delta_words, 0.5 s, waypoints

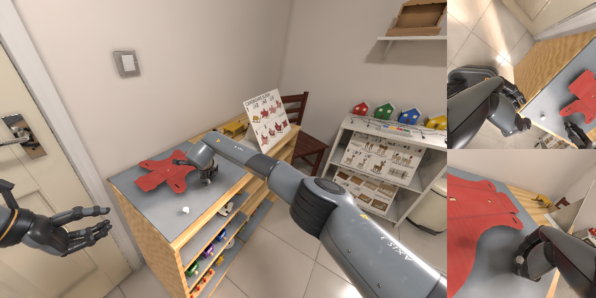R -69 492 553, -1 100 1, 22 0 97, 16, tips 17 30 124, 25 63 125, 6 62 125, -13 40 67. L -307 381 279, 73 27 63, 20 -96 18, 29, tips 16 -24 124, 26 -70 125, 6 -69 125, -13 -40 67. Base. Head 4 32. Camera 518, 0 52 85, 100 0 0

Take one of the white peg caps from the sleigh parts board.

R right 19 up 45 near 25 tipaway 2 cw 4 tipleft 1 close 16t502518494i499492497m500492496r500500496 L right 0 open 1t500500500i500500500m500500500r500500500 B500500500
